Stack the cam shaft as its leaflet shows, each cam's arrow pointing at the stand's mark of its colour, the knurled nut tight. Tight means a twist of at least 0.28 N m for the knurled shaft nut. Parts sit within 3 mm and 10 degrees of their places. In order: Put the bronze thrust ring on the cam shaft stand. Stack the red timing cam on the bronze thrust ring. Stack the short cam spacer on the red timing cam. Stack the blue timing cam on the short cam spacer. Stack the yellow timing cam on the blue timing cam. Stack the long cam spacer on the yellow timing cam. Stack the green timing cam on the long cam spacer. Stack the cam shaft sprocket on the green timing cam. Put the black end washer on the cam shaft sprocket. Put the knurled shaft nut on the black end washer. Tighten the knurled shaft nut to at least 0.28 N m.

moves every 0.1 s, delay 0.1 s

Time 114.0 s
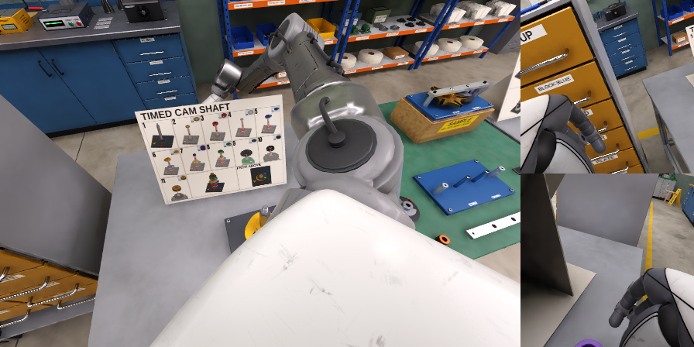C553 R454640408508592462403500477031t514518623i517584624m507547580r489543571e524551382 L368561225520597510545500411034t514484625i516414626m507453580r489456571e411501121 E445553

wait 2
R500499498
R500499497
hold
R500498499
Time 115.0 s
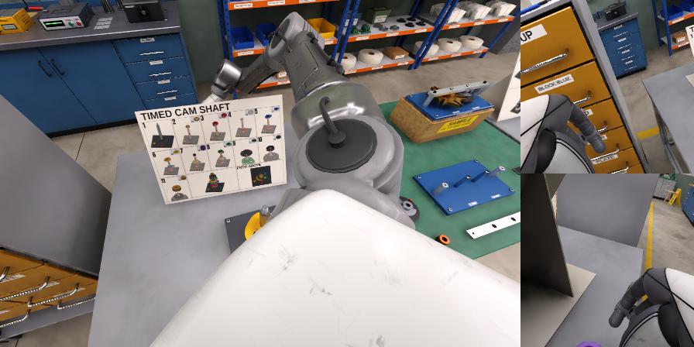C553 R453640408508592462403500477031t514518623i517584624m507547580r489543571e524551382 L368561225520597510545500411034t514484625i516414626m507453580r489456571e411501121 E445553

R503518489
R502517492500500500500e495510500
R501514496e495509499
R501511498e495509499
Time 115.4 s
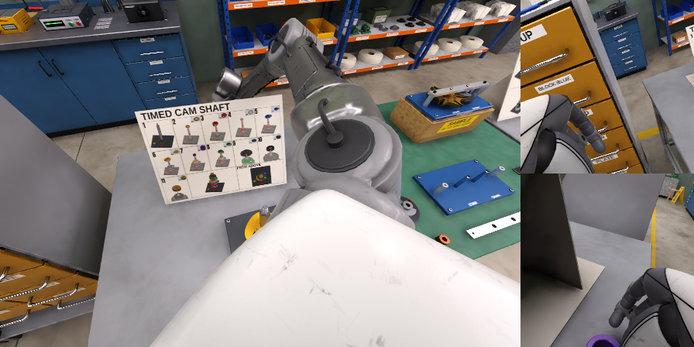C553 R454647404509592462403500477031t514518623i517584624m507547580r489543571e524554382 L368561225520597510545500411034t514484625i516414626m507453580r489456571e411501121 E445553

R501506499e497507499
R501501499e497503500
hold
hold
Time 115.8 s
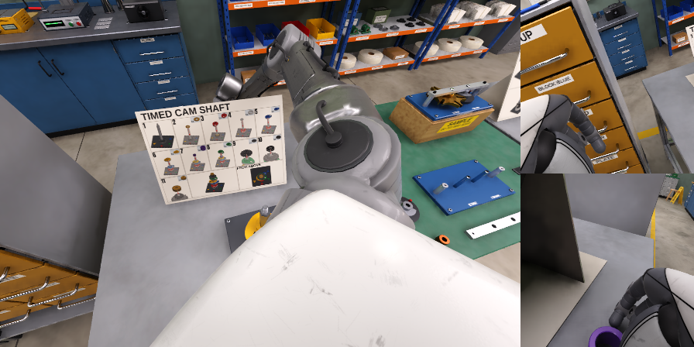C553 R454650404509592462403500477031t514518623i517584624m507547580r489543571e523556382 L368561225520597510545500411034t514484625i516414626m507453580r489456571e411501121 E445553

Rt500502499i500498499
R501499499t501505499i500495499
hold
R501500499i500495500
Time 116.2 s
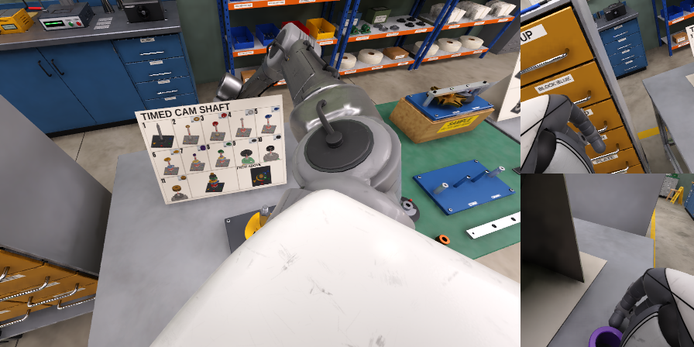C553 R454650404509592462403500477026t515521622i517580623m507547580r489543571e523556382 L368561225520597510545500411034t514484625i516414626m507453580r489456571e411501121 E445553

Ri500495500
Rt500502500i500495500
R501499499t501503500i501495500
Rt501504500i500499500
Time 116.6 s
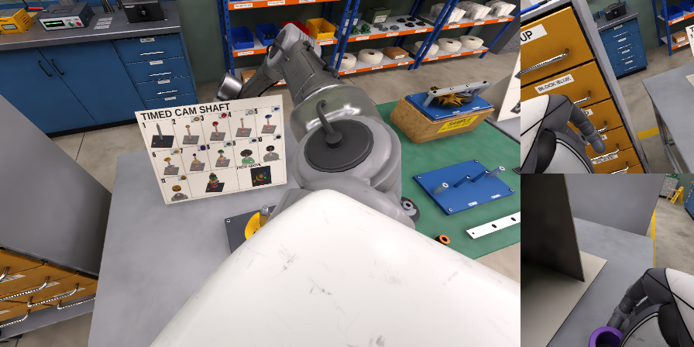C553 R454650404509592462403500477021t515524622i517575624m507547580r489543571e523556382 L368561225520597510545500411034t514484625i516414626m507453580r489456571e411501121 E445553

Rt500503500i501496499r500500499
R501498499t501510498i502488496m500500497r500500497
R501494499t501517495i503481492
R500487499t501519494i503481491m500500496r500500497
R500475499t502521494i504480491m500500497r500500497
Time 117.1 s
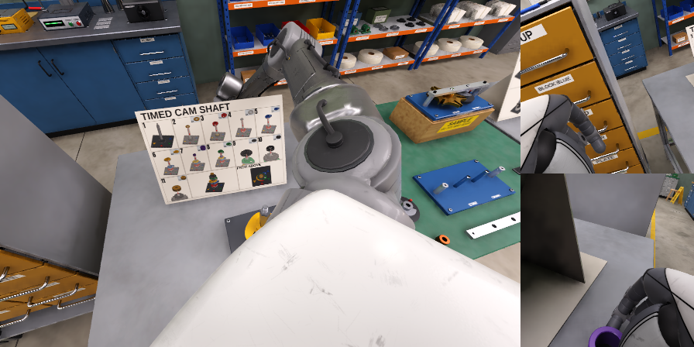C553 R455649404509592462403500477018t516525621i518572623m507547577r489543569e524555382 L368561225520597510545500411034t514484625i516414626m507453580r489456571e411501121 E445553

R501464499t502521495m500500497r500500497
R501453499t501521495i503481492m500500497r500500497
R501446499t502520495m500500497r500501497
R501443500t501520494m500500497r500501497
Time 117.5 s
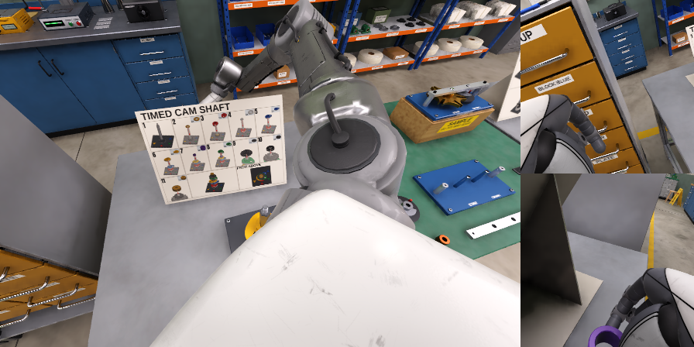C553 R455633404509592462403500477018t516526622i518573623m507547573r489543565e528546382 L368561225520597510545500411034t514484625i516414626m507453580r489456571e411501121 E445553

R501443500t502520494m500500497r500501497
R500444499t502520494m500500497e506470496
R500444499t502520495m500501497r500501498
R500443499t502520495
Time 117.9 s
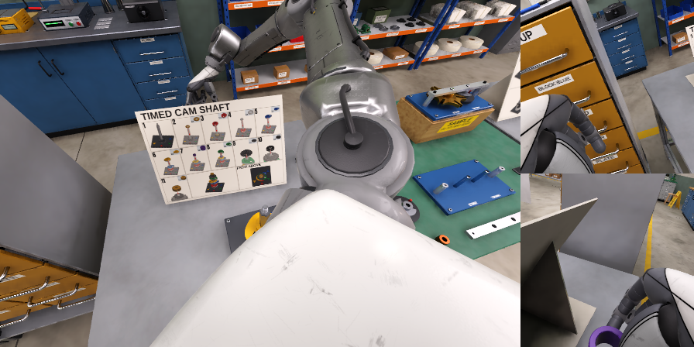C553 R454610404509592463403500477018t516526621i518573623m507547570r489545562e533532381 L368561225520597510545499411034t514484625i516414626m507453580r489456571e411501121 E445553

R501443499t502520495r500502499
R501443499t502521494
R501444499t502521494
R501445500t502520494
